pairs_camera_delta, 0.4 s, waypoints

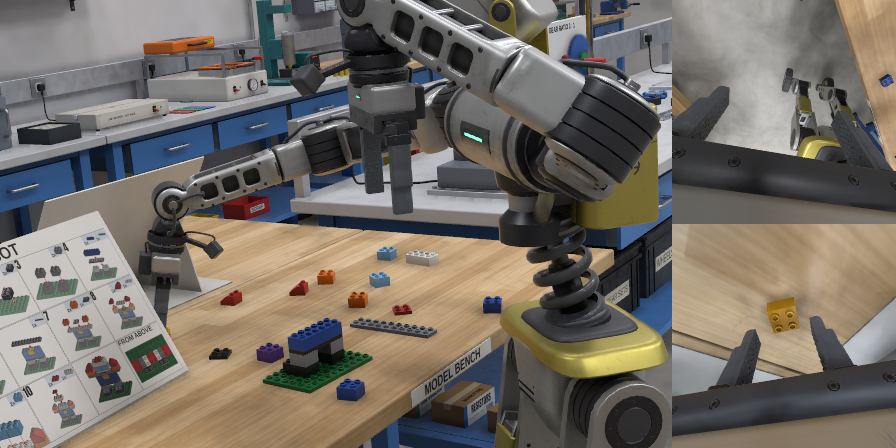R -310 163 1967, -12 97 19, 17 21 -96, 54. L 56 -35 1216, 8 97 23, -21 -21 96, 110. Base. Camera 628, -8 -97 -23

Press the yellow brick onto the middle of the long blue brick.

R: position x=+2 y=+27 z=+5 rotation rx=+0.1 ry=-0.1 rz=+0.0 grip=-9 | L: position x=+0 y=+0 z=+0 | base forward=+0 left=+0 turn_left=+0.0
